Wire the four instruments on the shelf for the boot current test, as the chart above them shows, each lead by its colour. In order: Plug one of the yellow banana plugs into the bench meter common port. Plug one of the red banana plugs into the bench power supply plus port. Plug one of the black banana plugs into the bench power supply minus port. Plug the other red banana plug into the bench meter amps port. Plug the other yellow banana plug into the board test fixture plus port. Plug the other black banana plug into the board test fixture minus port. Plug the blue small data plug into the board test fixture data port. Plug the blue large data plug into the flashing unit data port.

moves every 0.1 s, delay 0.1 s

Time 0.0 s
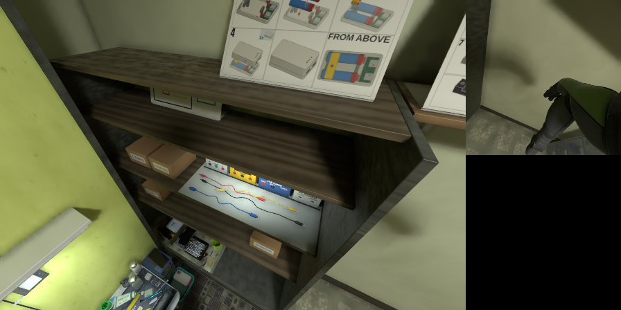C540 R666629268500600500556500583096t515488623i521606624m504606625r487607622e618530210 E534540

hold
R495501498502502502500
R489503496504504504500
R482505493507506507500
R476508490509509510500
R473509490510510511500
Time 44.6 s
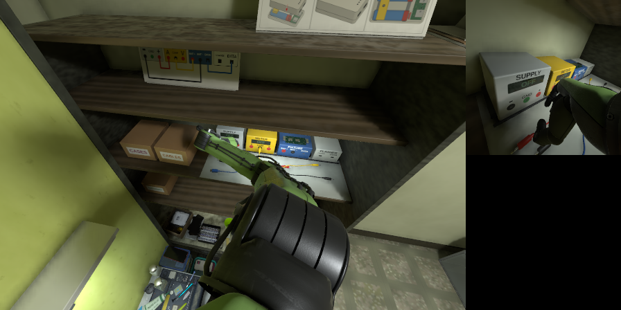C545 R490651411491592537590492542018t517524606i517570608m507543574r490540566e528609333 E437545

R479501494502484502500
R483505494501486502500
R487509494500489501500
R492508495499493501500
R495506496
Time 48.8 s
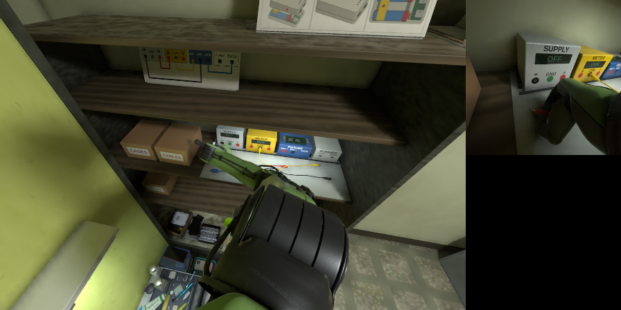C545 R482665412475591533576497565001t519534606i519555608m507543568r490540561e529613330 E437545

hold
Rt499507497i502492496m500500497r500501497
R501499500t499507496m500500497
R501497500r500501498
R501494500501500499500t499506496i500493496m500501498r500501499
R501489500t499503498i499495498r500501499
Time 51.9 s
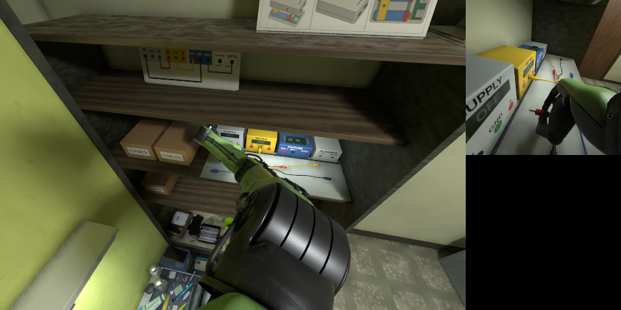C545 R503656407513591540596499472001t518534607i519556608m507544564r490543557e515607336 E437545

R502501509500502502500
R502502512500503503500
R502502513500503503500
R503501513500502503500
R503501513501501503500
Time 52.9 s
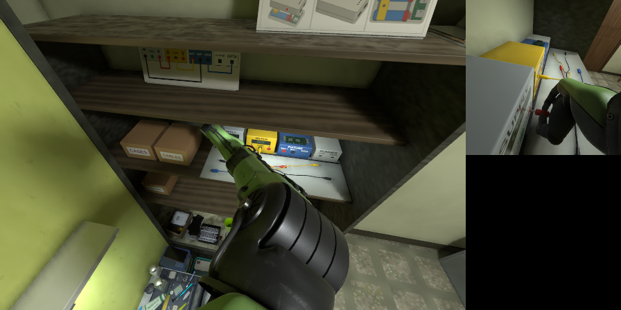C545 R505657418506591540594508466001t518534607i519556608m507544564r490543557e508600341 E437545

R500499503
Rt501503498r500500501
Rt501504497
Ri501494498m500500499r499500500
Rt501506497i501493497
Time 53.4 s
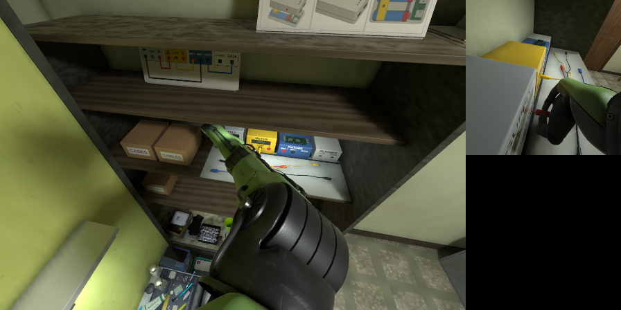C545 R505657419506591540594509467001t518534606i519556608m507544564r490543557e507599342 E437545

Rt501506496r500500499
Rt501507496i501492496m500501499
Rt502510494i502490494
R501500501500499500500t502514492i503486492
R501501501t502514491i503486491
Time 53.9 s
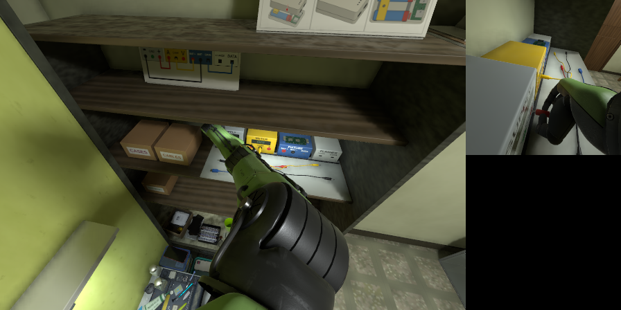C545 R505657419506591540594509467001t518534606i519555608m507545563r490543556e507599342 E437545

R501500502500499500500t502516491i503484491
R501500501500498500500i503485491
Rr500500499
R501500502500499500500
R501500502500498500500
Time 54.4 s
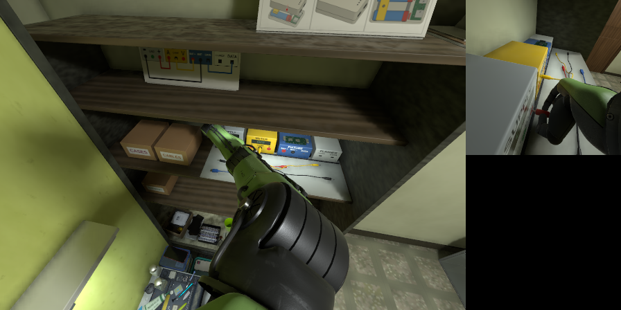C545 R505657419505591540595508469001t518534606i519555608m507545563r490543556e508600342 E437545

hold
R501500501500498500500
R501500501
R501500501500499500500
R501500501500498500500
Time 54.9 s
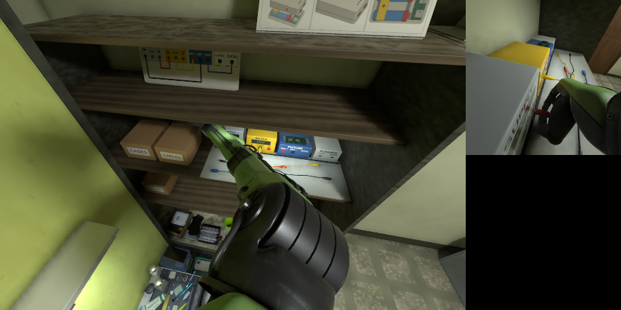C545 R505657419504591540596508472001t519534606i519555608m507545563r490543555e509600341 E437545

hold
R500500501500499500500
R500500501500498500500
hold
R501500501500498499500
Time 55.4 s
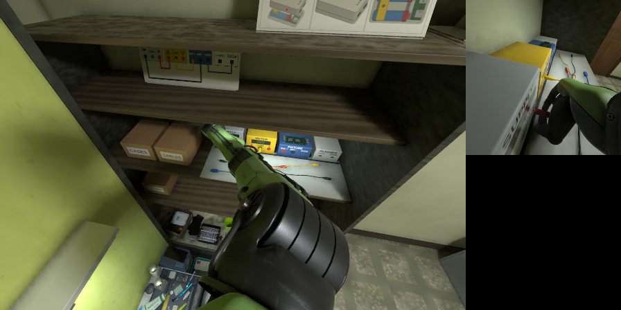C545 R505657420504591540597507475001t519534606i519555608m507545563r490543555e510601341 E437545

hold
R500500502500499500500
R500499503
R500499504
R501500505501499501500
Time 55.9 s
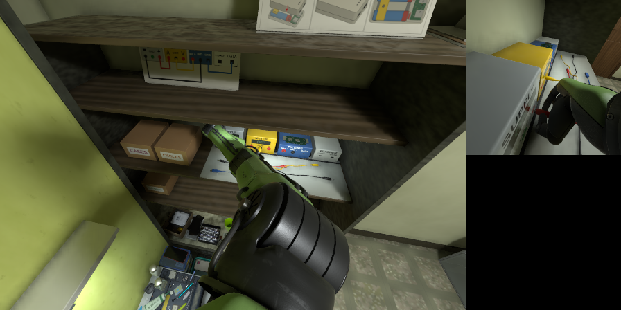C545 R505657420504591540597507476001t519534606i519555608m507545563r490543555e510601341 E437545

R501500506
R501499506500500501500
R501499507500500501500
R501500508
R501500508501500501500
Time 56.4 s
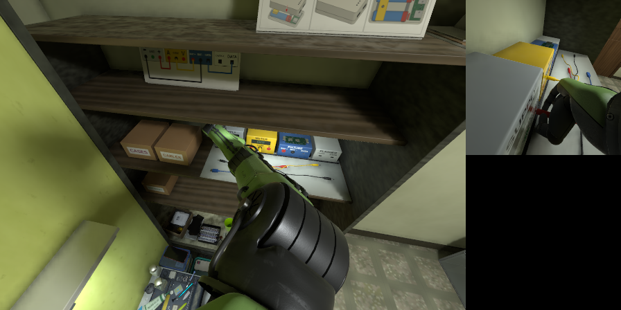C545 R506657422502591541597508477001t518535606i519555608m507545563r490543555e509600342 E437545

R501500507500500501500
R501499507500500501500
R501500508
hold
hold
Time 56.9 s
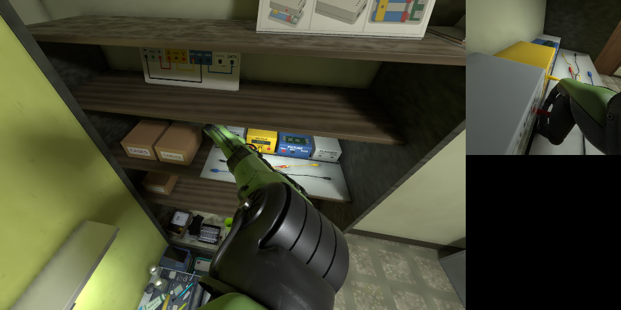C545 R506657423501591541597509477000t517535606i519555608m507545563r490543555e509599343 E437545

R501500505
R500499503
R500499501500499499500
R500499499
R500499498500500499500
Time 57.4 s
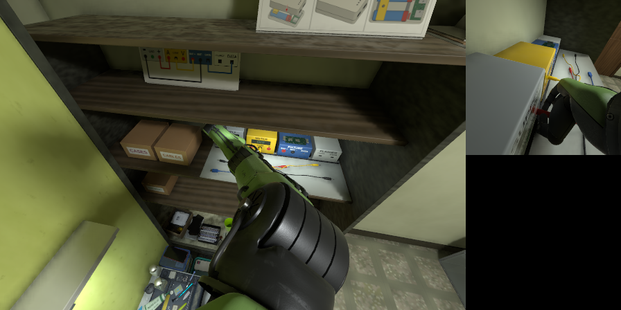C545 R506657422502591541597508477000t518535606i519555608m507545563r490543555e509600342 E437545

R499499498
hold
Rt502511493i502488493
Rt502512493i502487493
Rt502514492i502486491
Rt502511494i502489493
Rt500504498i500496498
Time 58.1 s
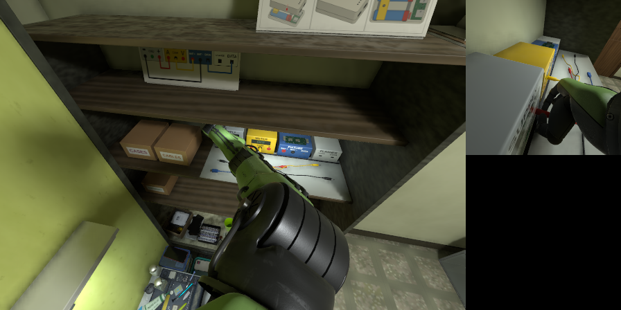C545 R506657421503591541597508477001t519535606i520555609m507545563r490543555e510600341 E437545

Rt500499500i500501500
Rt500498500i500502500
Rt500496501i500503499
Rt500495501i500504499
Rt499493500i499511499m500499505r500498505
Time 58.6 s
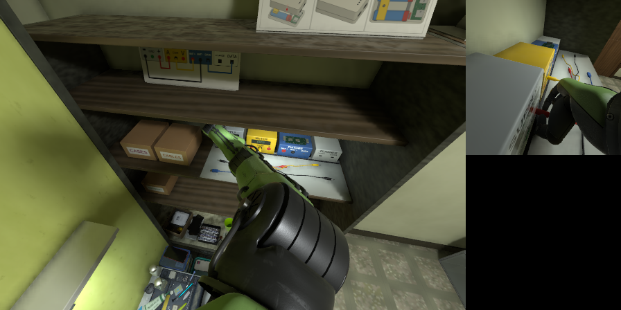C545 R505657421503591541597508477005t519531607i519558608m507545563r490543555e510600341 E437545

Rt499497500i499509500m500498507r500497506
Rt499499499i499505500m500498507r500497507
Rm499500506r500499506
R500499499499500500500m499500505
R500497498498500499500r500501503
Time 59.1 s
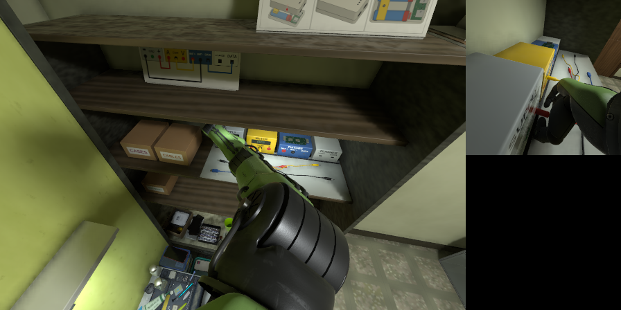C545 R505657421503591541597508477013t518527606i518567608m506544571r490539564e510600341 E437545

R500494497498501499500m500500502
R500488494497501498500
R498485491497499497500
R494489492500494496500
R490495494502488497500
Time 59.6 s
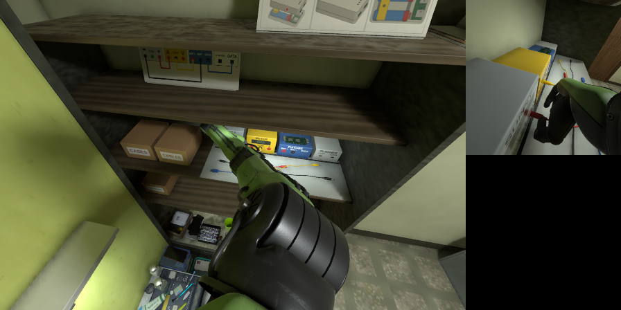C545 R504652418506592538598502480013t518527606i518567608m506544574r490540566e512601341 E437545

R488499495504485498500
R488501496505483498500
R488501495505483499500
R487501493504483499500t499498500i499502500
R487500492504483499500
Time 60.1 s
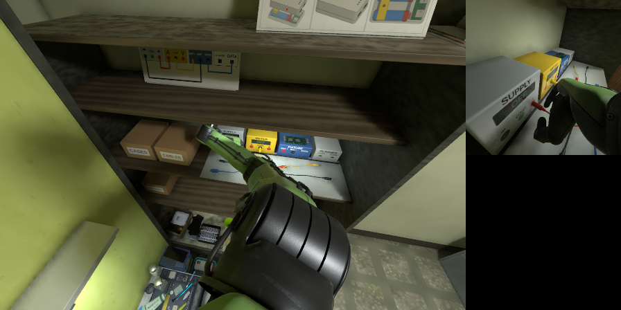C545 R497651415496589546599499511013t517527606i518567608m506544574r490540566e523607336 E437545

R487500491504482499500
R488500489504482499500
R488500487504482499500
R488500486503483499500
R488501485502483499500
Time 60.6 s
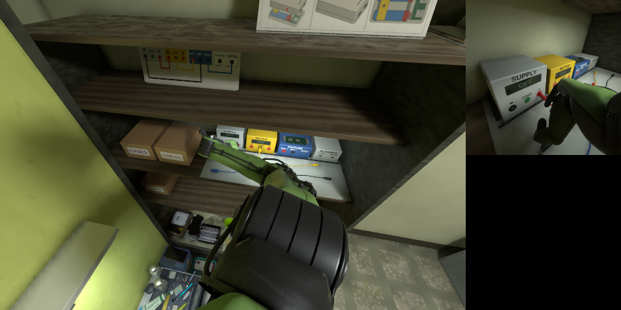C545 R490651409482586548590495543016t517525606i517569608m506544574r490540566e536608332 E437545

R489503483502482499500
R490504481501482499500
R491505483500485499500
R493505486500489499500
R496505491500494500500
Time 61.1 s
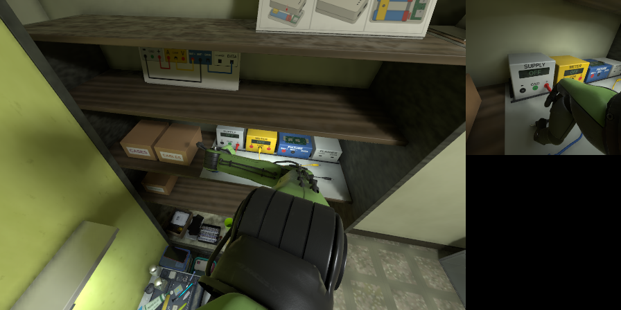C545 R485653401471585544575492565016t517525606i517569608m506544574r490540566e545606329 E437545

R498503495500497500500
hold
R499501499
hold
R500500500500500500500
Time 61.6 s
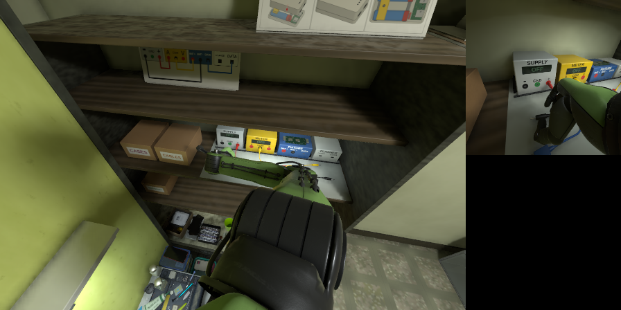C545 R485654398469585542572492569016t517525606i517569608m506544574r490540566e547606328 E437545

R500500500
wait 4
R503505504500501500500
R506511508499501500500
R507515510498501500500
R506517510498501500500
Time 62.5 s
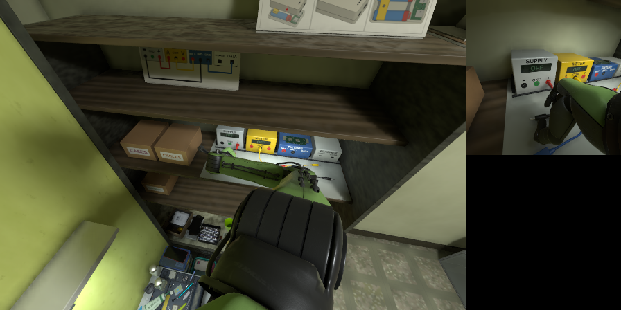C545 R486657401470586541573493568016t517525606i517569608m506544574r490540566e546607328 E437545

R504517506498501501500
R501515501498500501500
R500510499
R500505499499500500500
hold
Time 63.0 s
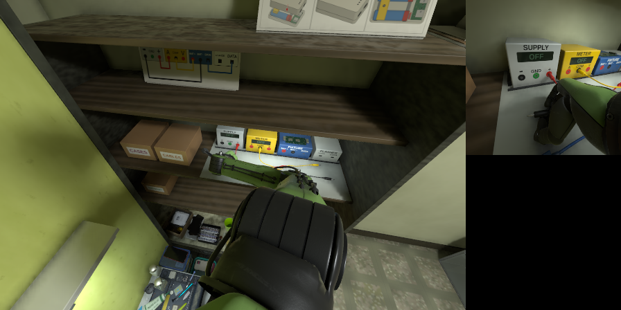C545 R488664403469587539573496568016t517526606i517569608m506544574r490540566e544609327 E437545

R501503501
hold
R501502501t500503502i501495500
hold
Rt500503501i501495500
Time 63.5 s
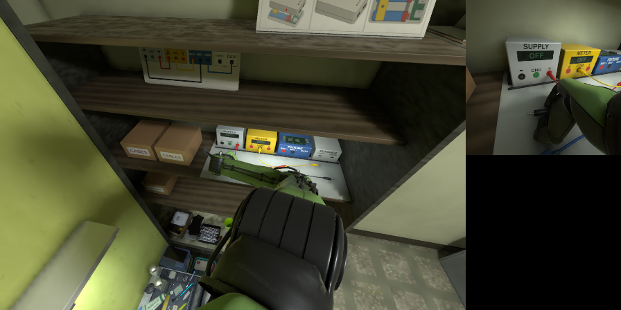C545 R487665403469587538573496568014t518527605i517568608m506544574r490540566e544610327 E437545

Rt499502501i500495500
Ri500495500
Rt499502501i500495500
Rt499503501i501495500
Rt499504501i500497500
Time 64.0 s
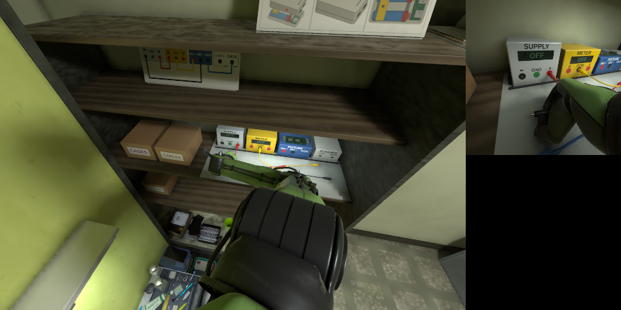C545 R487665403469587538573496568006t518531606i518560608m506543574r490540566e544610327 E437545

Rt499501500i500498499
Rt500504498i501495497m500500498r500500498
Rt500506497i502492496m500500497r500500497
Rm500500497r500500497
Rt499506498i501493497m500500497r500500497
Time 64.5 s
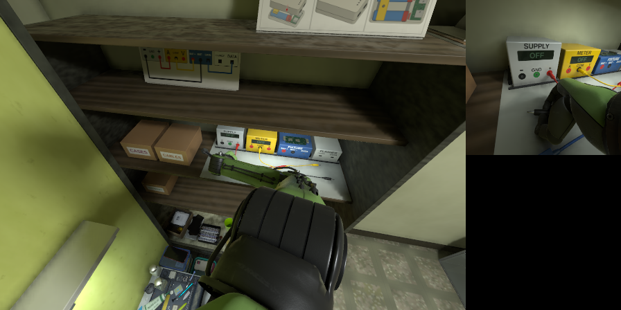C545 R487665403469587538573496568002t519533605i519557607m506544572r490540564e544610327 E437545

Rm500500497r500500497
Rt499506498m500500497r500500497
Ri501493497m500500497r500500497
hold
Rt499507497m500500497r500501497
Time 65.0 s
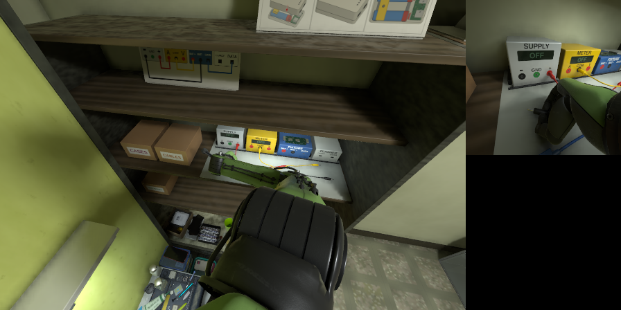C545 R487665403469587538573496568001t519534606i519556607m506544568r490540560e544610327 E437545

hold
Rm500500497
Rm500501498r500501499
hold
Ri501492497m500501499r500502499
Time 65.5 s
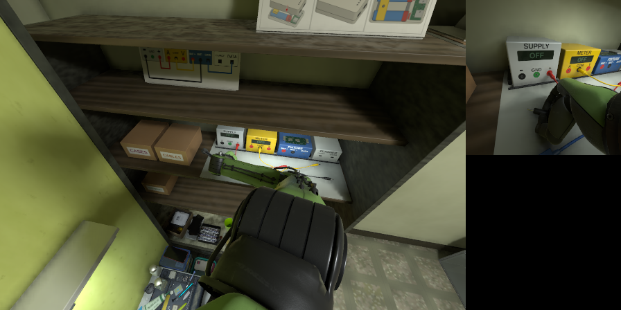C545 R487665403469587538573496568001t519534606i519556607m506544564r490542557e544610327 E437545

R502500500t500508496i502492496
R502497500
R502494500501500500500
R500490500502500500500t499507497i500493497
R499484502502502500500t499504498i499495498
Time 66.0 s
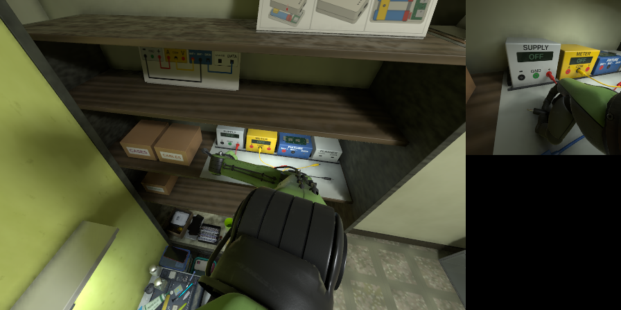C545 R488664402469587539573495568001t519534606i520556607m506545563r490543556e545609326 E437545

R497478506503505501500t499503498i499496498
R494474511504509504500i501496498m500500501r500499501
R493475515504513507500
R494480515502515508500
R494486513501516508500
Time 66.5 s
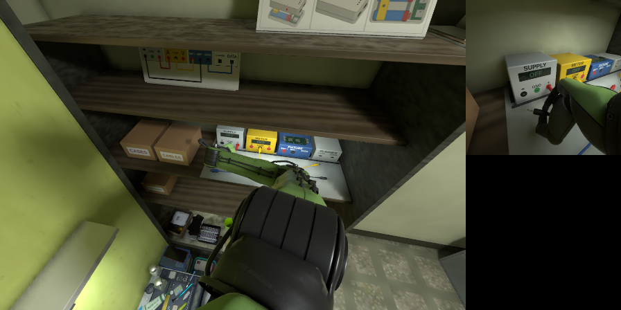C545 R485651408470582549584497555001t518534606i519556608m506545564r490543556e539607331 E437545

R496491510500516508500
R497494508499516507500
R497497506498517507500
R497499505498517507500
R497501504497516506500
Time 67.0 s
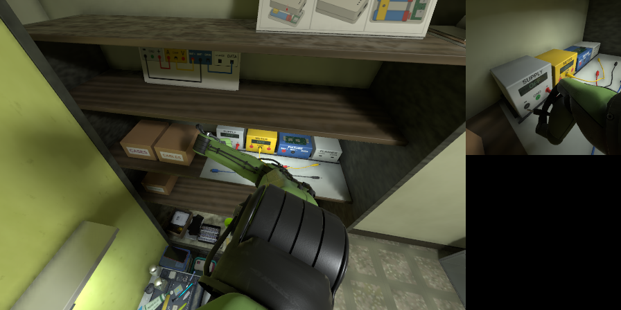C545 R483648413475579556595510530001t518534606i519556608m506545564r490542557e529609333 E437545

R498503502497516506500
R498504501496517505500
R498505500495517505500
R497507498495517504500
R497509495495516503500
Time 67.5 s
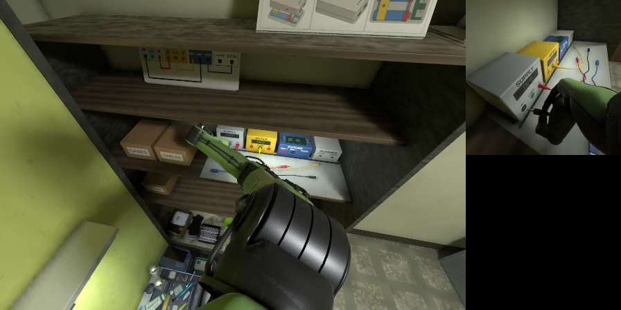C545 R482650414485581556597522494001t518534606i519556608m506545564r490542557e512608335 E437545

R498510494495513502500
R499510494495511501500
R499508495497507501500
R499506496498504500500
R500503498499502500500
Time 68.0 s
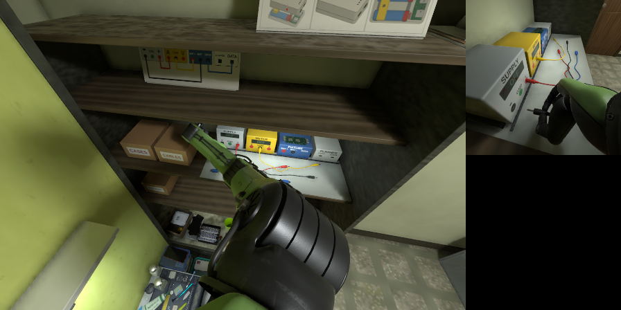C545 R481655411493585552593524473001t518534606i519556608m506545564r490542557e505607335 E437545

hold
R500500500
Rt501503499m500500501r500500501
hold
hold
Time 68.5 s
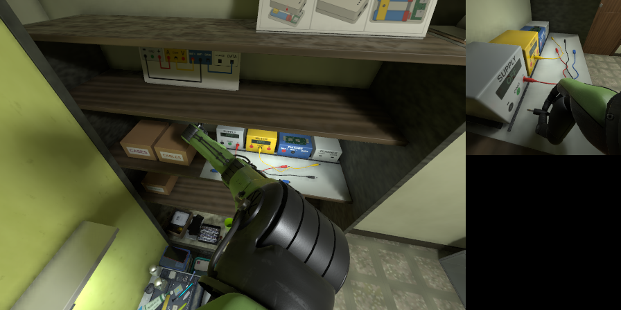C545 R482656411493585552593524472002t519534607i519556608m506545564r490542557e504607335 E437545

R500500503499501500500
R501501506497501500500
R501501509496501501500
R502501510496501501500
R502501509496501501500
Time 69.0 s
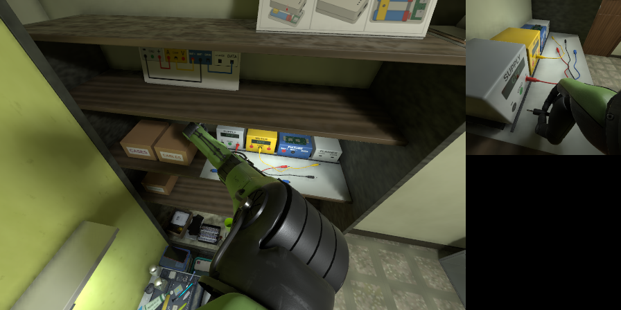C545 R482656415493588547592524469002t519534607i519556608m506545565r490543557e500603338 E437545

R502501507496501502500
R502501506495501502500
R502501505495501502500
R501501506497501502500
R502500507499500503500
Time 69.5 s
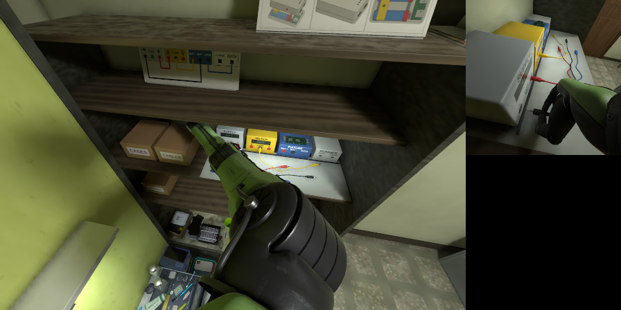C545 R483657418491591540590525465002t519534607i519556608m506545565r490543557e495595342 E437545

R502500507500500503500
R501500506501500502500
R501500505501500502500
R501499504
R501499504500500501500
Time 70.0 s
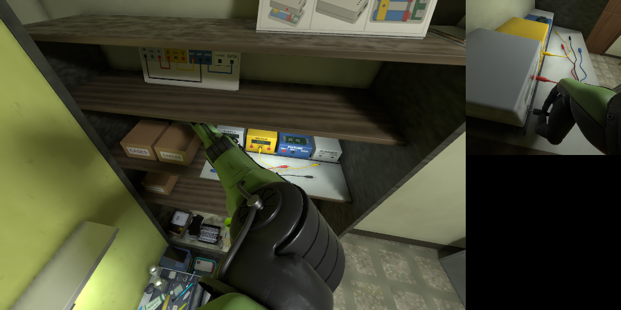C545 R484658421487591540589528465002t519534607i519556608m506545565r490543557e493591343 E437545

R501500504501500502500
Rt501504498
R501500502t501505497i501495497m500500499r500500499
R501500502t501506497i501494497
Rt501507497i501493497
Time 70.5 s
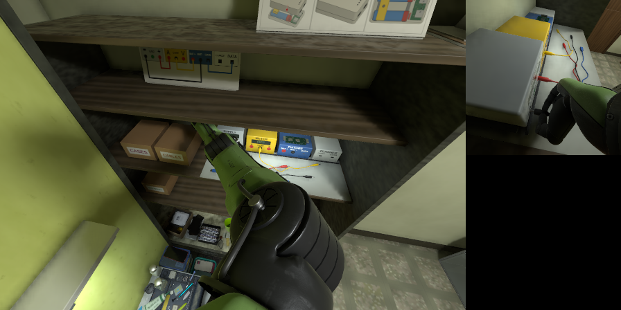C545 R484657422485590541589530466001t518534606i519556608m506545564r490543557e493590344 E437545

Rt501508496i501493496m500500499r500501499
Ri501492496
Rt502510495i502491495
R501500501t503515492i503487492
R501500501500499500500
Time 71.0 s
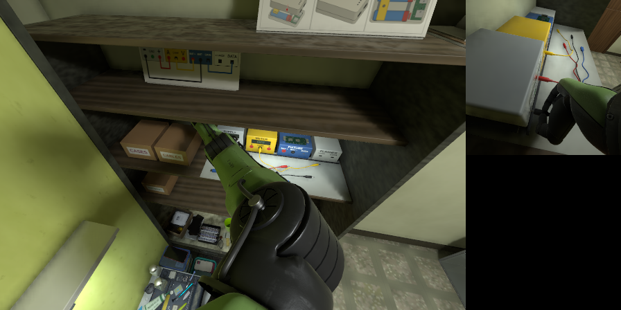C545 R484657423485590541589530466001t518534606i519555608m506545563r490543556e493589344 E437545

R501500501500498500500t503517491i503486491
hold
R502500501500499499500t502516491
R502500501500499499500
R502501501500499500500
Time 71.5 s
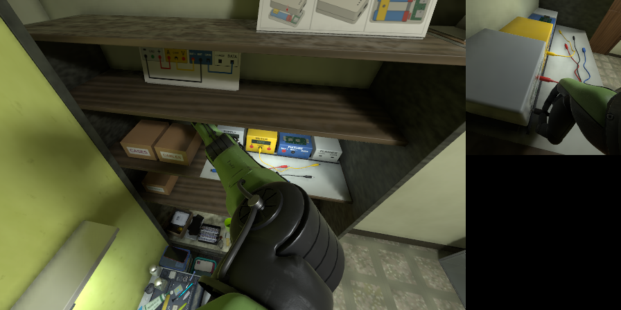C545 R484657423485590541590530469001t519534606i519555608m506545563r490543556e493590344 E437545

R501501502500499500500
R501500502500498499500
hold
R502500502500499499500
R501500502501499499500
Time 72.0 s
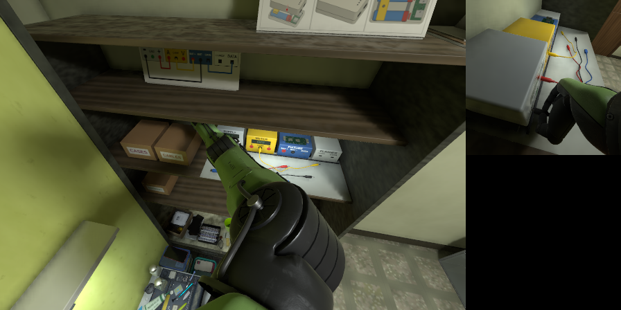C545 R484657423484590541591529471000t519535606i519555608m506545563r490543556e494591344 E437545

R501500501501499499500
R501500501500499500500
R501500502500498500500
hold
R501500502500499500500
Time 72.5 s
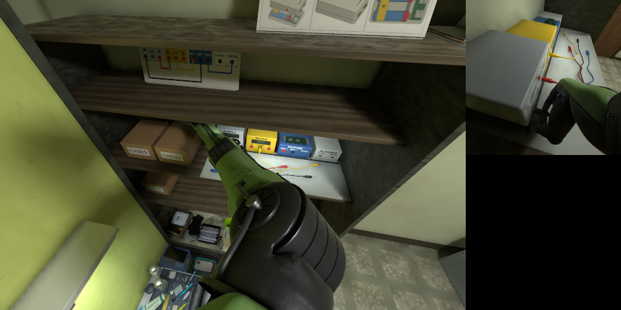C545 R484657423484590541592528474000t519535606i519555608m506545563r490543556e495593344 E437545

R501500502500498499500
hold
hold
R501500502500498500500
hold
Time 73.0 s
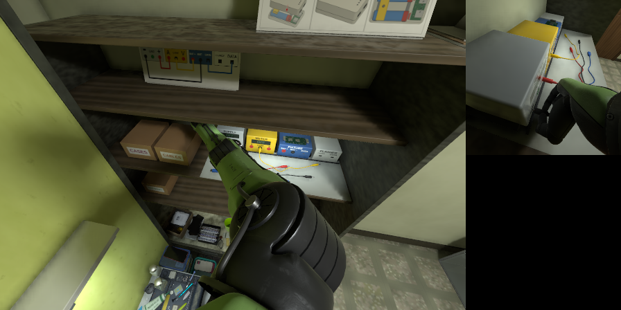C545 R484657423484590541593527476000t519535606i519555608m506545563r490543556e495594343 E437545

R501500503501499500500
hold
R501500504
R501500505500500501500
R501500506
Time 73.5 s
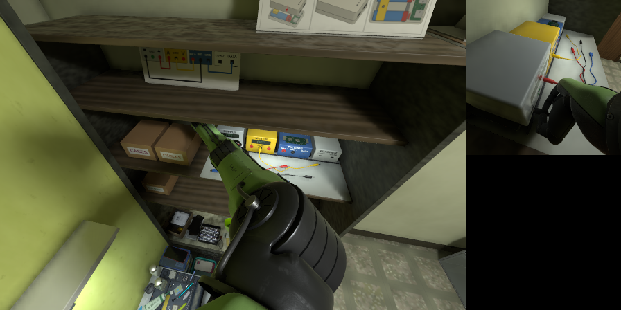C545 R484658424484590541594527478000t518535606i519555608m506545563r490543556e496594343 E437545

R501500506500500501500
R502500506
R502500507500500501500
R501500506500500501500
R501500505500500501500
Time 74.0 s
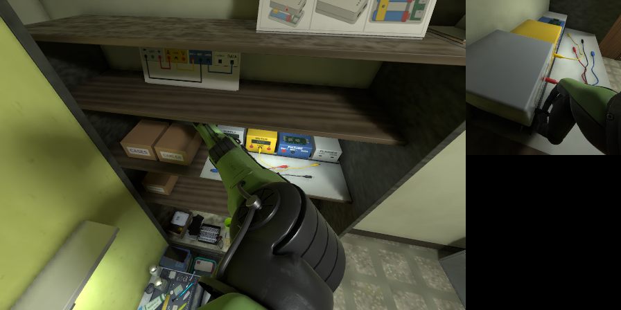C545 R485658425482589541593529477000t518535606i519556608m506545563r490543556e495592344 E437545

R501500506
R502500506501500501500
R502501507
R502501507500500502500
R502501507
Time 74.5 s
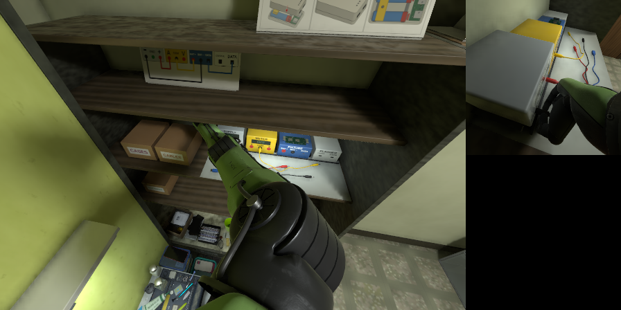C545 R485658426481589542593530478000t517535606i519556608m506545563r490543556e495592345 E437545

R502501508
hold
Rt503515492i503485491
R502501505
hold
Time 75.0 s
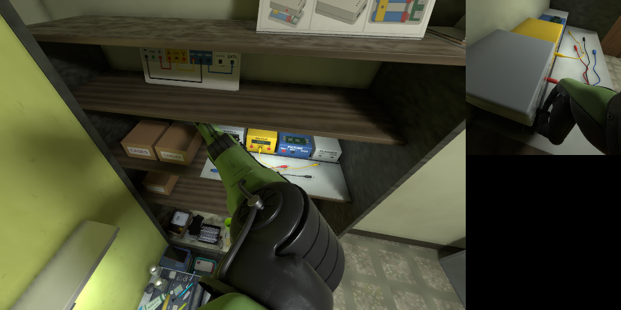C545 R485658427480589542592531477000t516535605i519556608m506545563r490543556e494590346 E437545

R501500503500499499500
R501500501
R501501500499500499500e502502498
R500501499499500498500
R500500498
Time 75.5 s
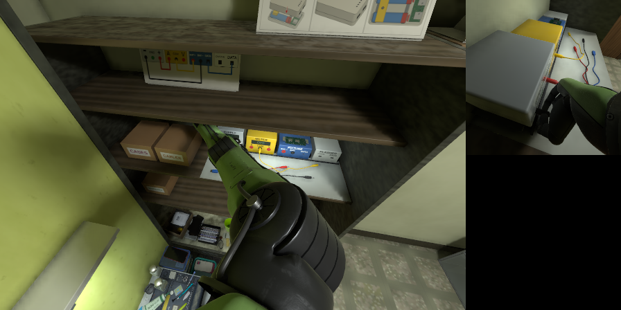C545 R485657425482589542593529478000t517535606i519555608m506545563r490543556e495592344 E437545

R500500498
Rt502511494i502489493
Rt501507497i501493496m500501499
Rt501508496i501491495
Rt501510495i502490494
Rt501509496i502492496
